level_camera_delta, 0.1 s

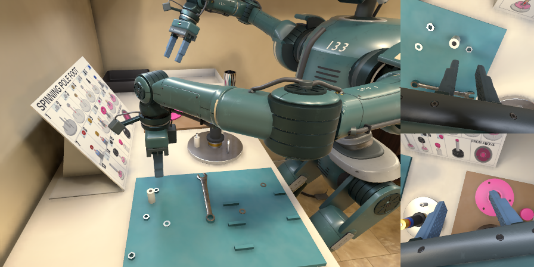R -96 211 876, -42 86 -28, -56 0 83, 71. L -102 385 475, -3 100 -1, -18 0 98, 29. Base. Camera 477, 0 52 86, 100 0 0

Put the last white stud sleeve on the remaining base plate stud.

R500500500 L482515473500503498500
